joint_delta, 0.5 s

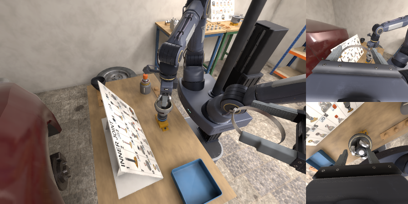R joints -59 41 -16 82 -4 73 70, 375 105 202, -1 -1 -100, -38 -92 2, 58. L joints -47 -27 -78 79 37 94 -88, 327 434 439, 59 -79 -18, -80 -60 0, 92. Torso joints 405. Base. Camera 574 540 656, -22 -67 -71, -96 28 4

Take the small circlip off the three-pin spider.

R500528506459506508505498 L494499494497499501500488 B500500500
